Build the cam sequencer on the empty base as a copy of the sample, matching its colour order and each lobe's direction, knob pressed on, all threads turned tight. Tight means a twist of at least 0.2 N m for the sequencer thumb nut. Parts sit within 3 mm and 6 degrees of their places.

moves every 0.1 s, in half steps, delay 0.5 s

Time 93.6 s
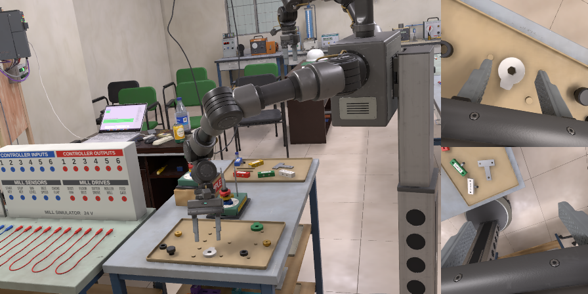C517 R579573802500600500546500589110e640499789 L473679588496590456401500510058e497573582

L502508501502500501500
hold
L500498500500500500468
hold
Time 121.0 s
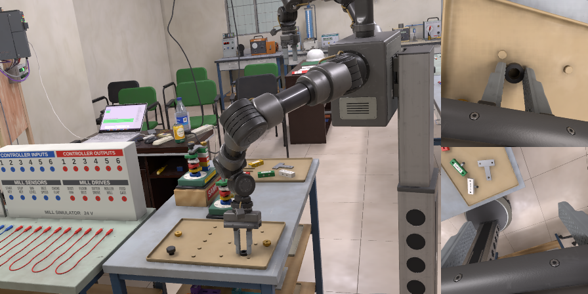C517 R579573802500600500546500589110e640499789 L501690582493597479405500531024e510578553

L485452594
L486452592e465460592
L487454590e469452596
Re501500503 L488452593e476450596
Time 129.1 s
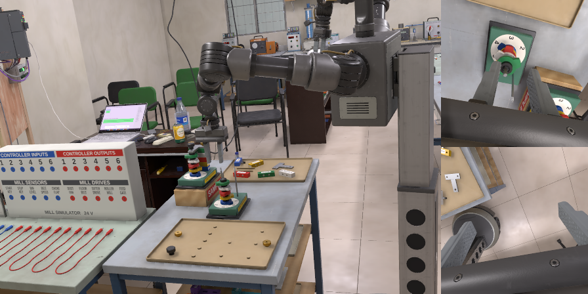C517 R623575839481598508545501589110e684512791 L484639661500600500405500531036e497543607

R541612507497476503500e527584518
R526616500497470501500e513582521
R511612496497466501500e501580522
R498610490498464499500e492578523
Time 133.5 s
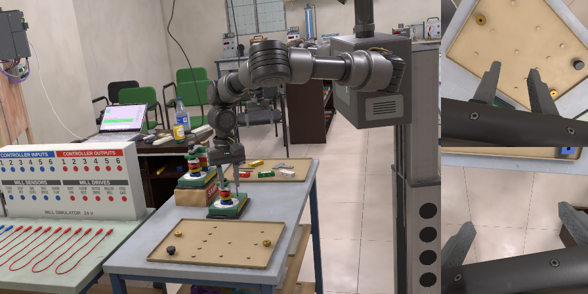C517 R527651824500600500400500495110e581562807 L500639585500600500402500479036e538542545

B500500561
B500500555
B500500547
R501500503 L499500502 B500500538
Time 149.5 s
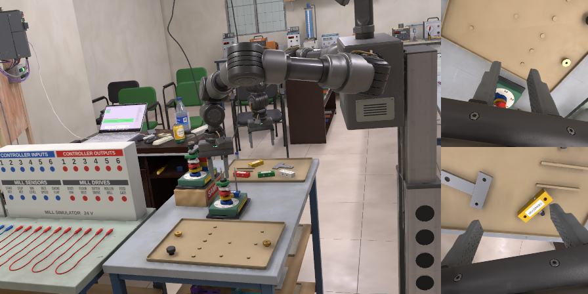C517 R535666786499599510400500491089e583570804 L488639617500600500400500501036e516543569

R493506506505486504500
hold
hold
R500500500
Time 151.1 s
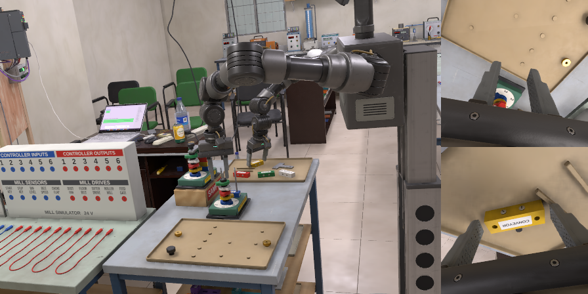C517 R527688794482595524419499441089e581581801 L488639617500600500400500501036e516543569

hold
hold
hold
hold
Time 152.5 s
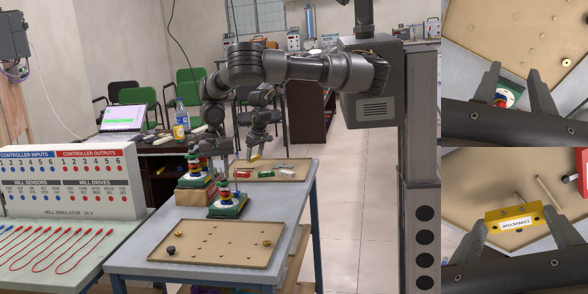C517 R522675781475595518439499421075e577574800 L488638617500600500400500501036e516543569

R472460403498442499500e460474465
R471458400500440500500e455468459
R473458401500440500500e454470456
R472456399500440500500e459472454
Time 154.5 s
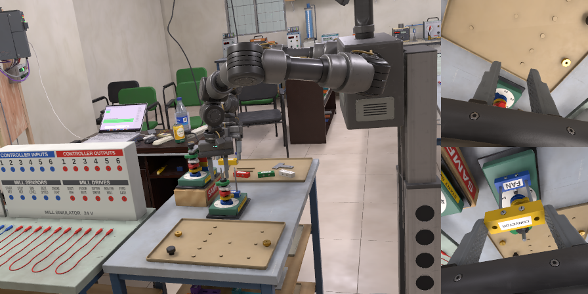C517 R495647690491595471595500468075e540557753 L488639617500600500400500501036e516543569

R496502483
R495502482
R496502485
R498500490
R500500496
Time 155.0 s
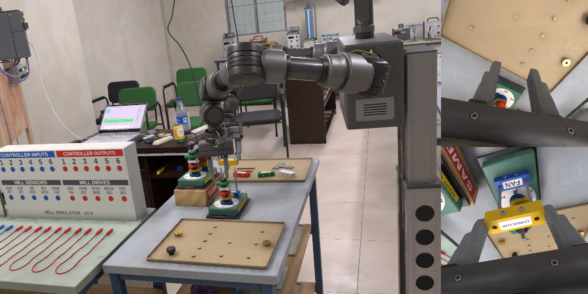C517 R495647690491595471595500468075e540557753 L488639617500600500400500501036e516543569

R500504500
R500512500
R500518500
R500526500
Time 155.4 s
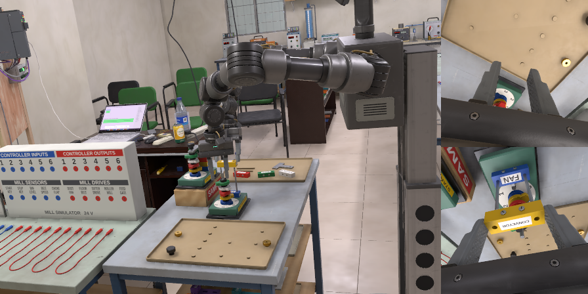C517 R494648686491595471595500469075e538557750 L488639616500600500400500501036e516543569

R500540500
R500554500
R500564500
R500564500
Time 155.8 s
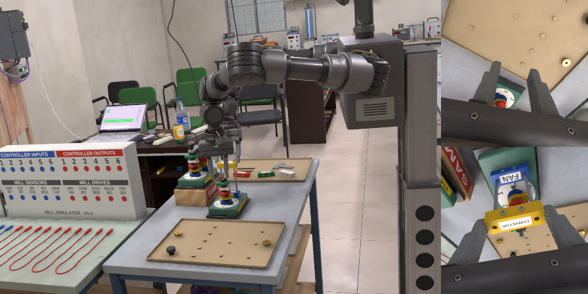C517 R494649686491595471595500469075e538559749 L488639617500600500400500501036e516543569

R500560500
R500556500
R502540501
R502522501
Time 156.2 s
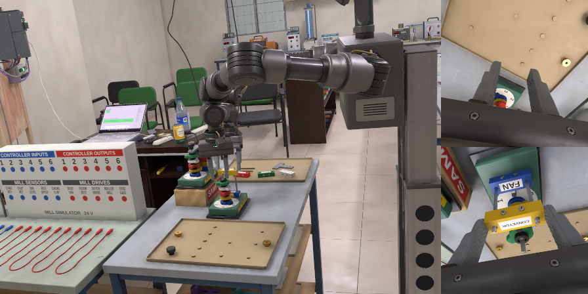C517 R494659686491595471595499469075e538567747 L488639617500600500400500501036e516543569

R500510500
hold
hold
R502500501500500500511
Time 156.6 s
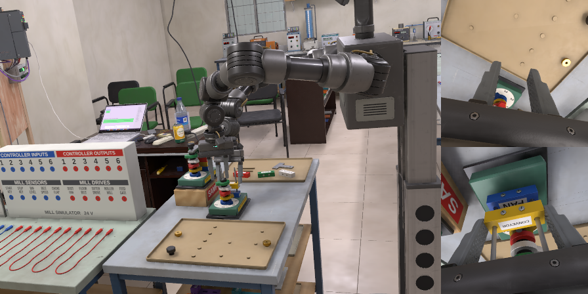C517 R494671686491595471595499469075e537574746 L488639617500600500400500501036e516543569

hold
R500500500
hold
hold
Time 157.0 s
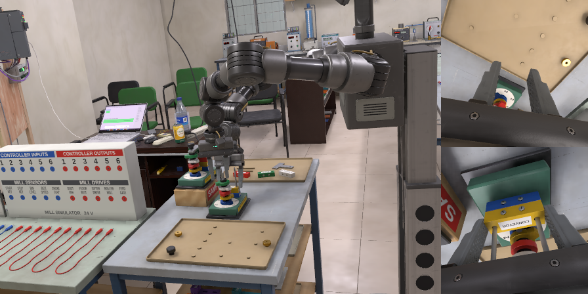C517 R494674686491595471595500469075e538576745 L488639617500600500400500501036e516543569

hold
R501488507
R503466523503502499500
R508462552505504498500
R514482584508506497500e512464549
R517500606511508496500e517474555
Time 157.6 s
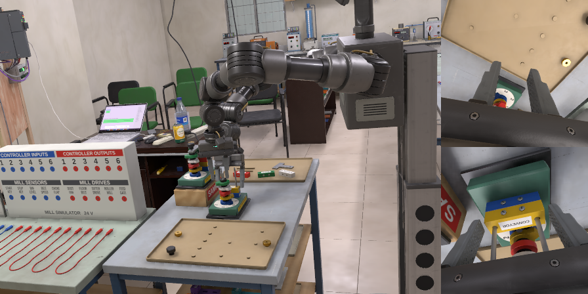C517 R494674686491595471595500469086e538576745 L488639617500600500400500501036e516543569

R519506613513510495500e521486557
R518508615513510495503
R517508612513508495500
R518512610513508495500
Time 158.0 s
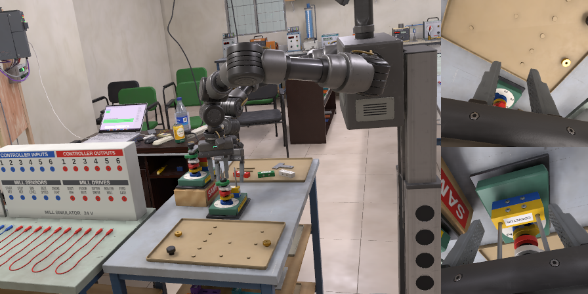C517 R495669694491596474594499467086e539570753 L488639616500600500400500501036e516542569

R518516610511508494500
R518520608511508494500
R518524610511510494500
R516524603511508496500e523520536
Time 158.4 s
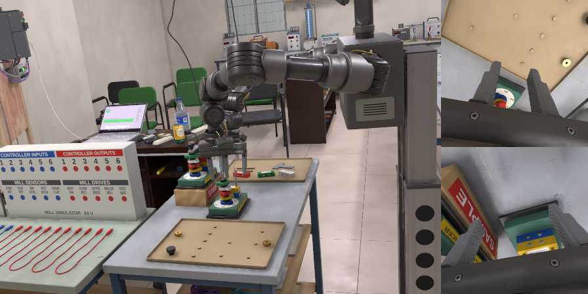C517 R499670718493598483592500460086e544567765 L488639617500600500400500501036e516543569

R516524594511508496500
R514520578511506496500
R509512554507504499500
R506508531
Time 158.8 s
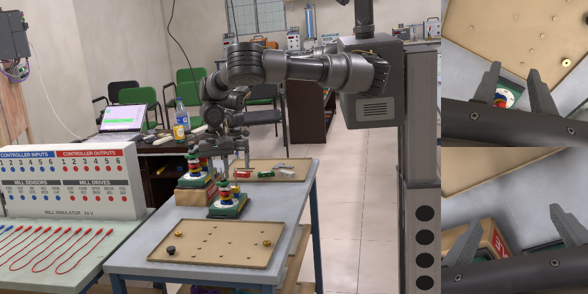C517 R503674742497600492589499455089e550568774 L488639617500600500400500501036e516543569

R503504512503502499500
hold
R500498500500500500500
hold
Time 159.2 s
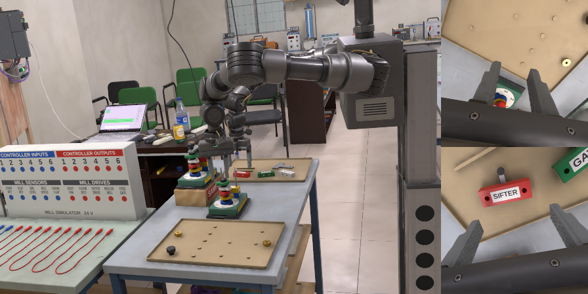C517 R507678761499600499587500450089e553571778 L488638617500600500400500501036e516543569

R500514500
R498538499
R498550499
R498546499
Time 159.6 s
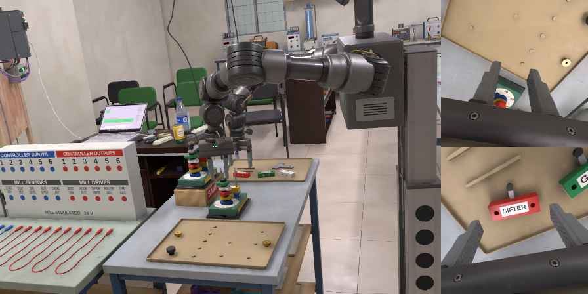C517 R507679763500600500586500449089e554571779 L488639617500600500400500501036e516543569

R500530500
R503512499
R503502499
hold
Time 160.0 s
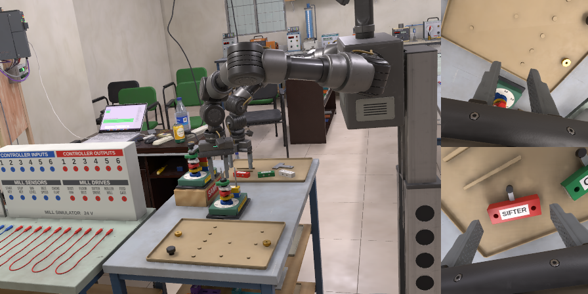C517 R507684763500600500586500449089e553576777 L488638617500600500400500501036e516543569

R500500500500500500469
hold
hold
hold
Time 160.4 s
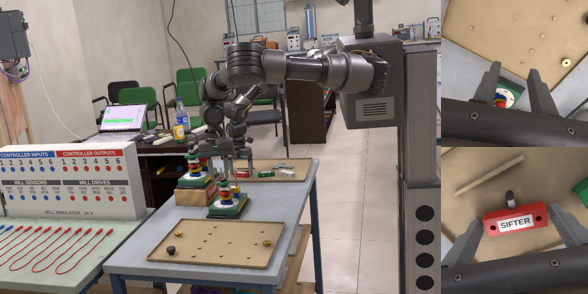C517 R507690763500600500586500449089e553579776 L488639617500600500400500501036e516543569

hold
hold
R498470490500510500500
R496442479500522500500
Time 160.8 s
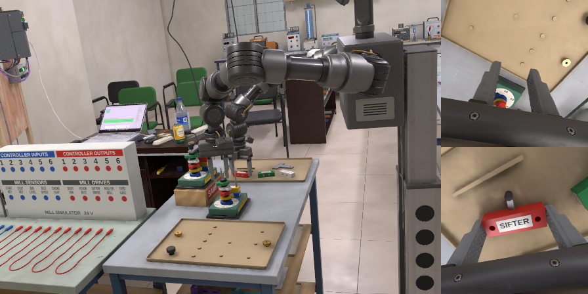C517 R507690763500600500586500449075e553579776 L488639617500600500400500501036e516543569

R493440460500540500500
R492452442501556498500
R489458434501564498500
R488460436500566500500
R488462436500566500500
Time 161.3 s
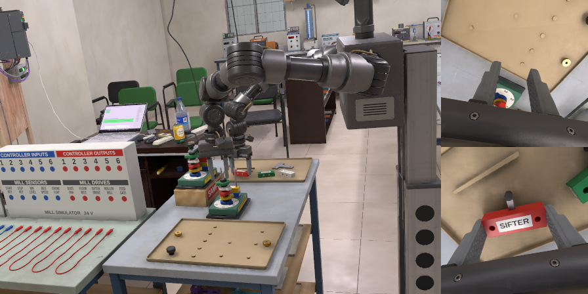C517 R507684761499600500582500443075e553575777 L488639617500600500400500501036e516543569

R490460437498566499500
R491460435500566500500
R491462435500566500500
R490460432500566500500e477480462
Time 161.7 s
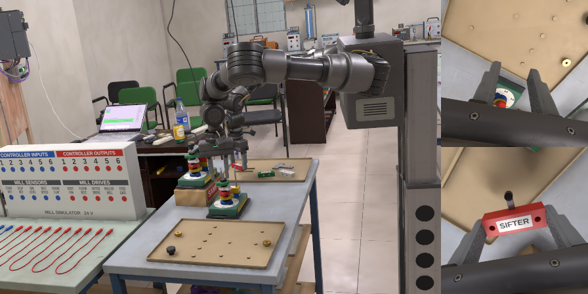C517 R505675750500600500554500416075e551573775 L488639617500600500400500501036e516543569

R488460436500564500500e475466457
R488458436500566500500e475458452
R490460437500566500500e478460451
R491462435499566497500e479468447
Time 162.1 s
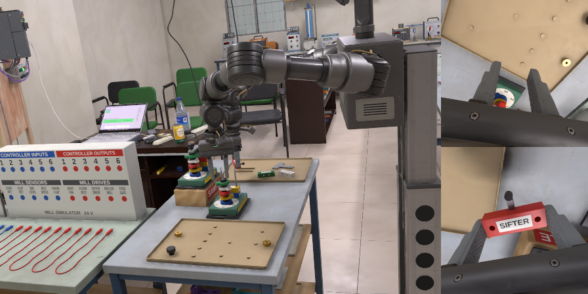C517 R502666736500600500507500400075e548572770 L488639617500600500400500501036e516543569

R489460434498566499500e483464445
R488460436500566500500e483458443
R491462435500566500500e486468446
R491466435500566500500e487476440
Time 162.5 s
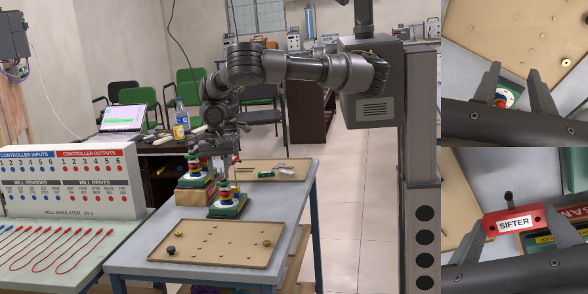C517 R500657721499600500454500411075e541564758 L488639617500600500400500501036e516543569

R488472436500566500500e489480441
R488484436500566500500e490494443
R490492437500564500500e491498440
R491504441500560500500e493504440
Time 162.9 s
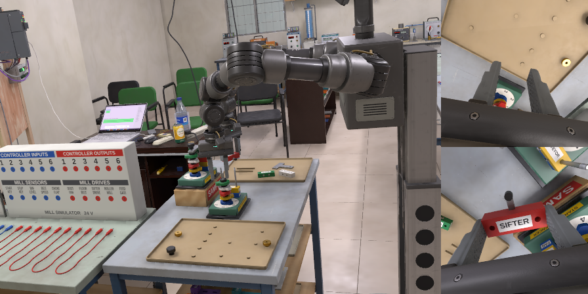C517 R497649707500600500417500444075e537556746 L488639617500600500400500501036e516543569

R491512446500556500500
R493518456500546500500
R495520467499534502500
R497514481499522502500
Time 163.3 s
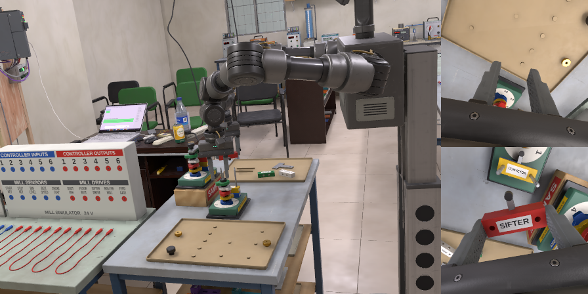C517 R495645693500600500400500490075e535554733 L488639617500600500400500501036e516543569

R500508489500512500500
R500502496
R499500497500502500500
hold
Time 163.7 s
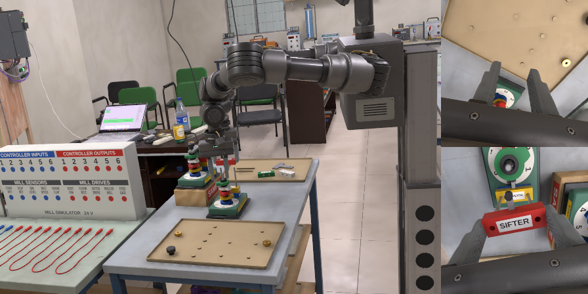C517 R493648683500600500403500525075e534559723 L488639616500600500400500501036e516543569

hold
R504500511
R505502518
R505502519
